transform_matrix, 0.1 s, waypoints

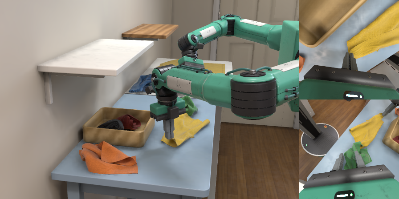R 489 -92 916, -23 57 -79, 72 65 26, 36. L 535 294 840, -7 -7 -99, -76 -64 10, 2. Base. Camera 376 1408 1328, 19 -93 -31, -98 -21 1
right matrix: -0.659 0.716 -0.232 0.489 0.507 0.650 0.566 -0.092 0.556 0.255 -0.791 0.916; gripper: 0.036
left matrix: 0.645 -0.761 -0.074 0.535 -0.764 -0.641 -0.071 0.294 0.007 0.102 -0.995 0.840; gripper: 0.002
base: 0.000 0.000 0.000

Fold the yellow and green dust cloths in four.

right matrix: -0.772 0.612 -0.168 0.491 0.425 0.696 0.579 -0.102 0.472 0.376 -0.798 0.923
left matrix: 0.640 -0.765 -0.074 0.531 -0.769 -0.636 -0.069 0.293 0.006 0.101 -0.995 0.858; gripper: 0.003
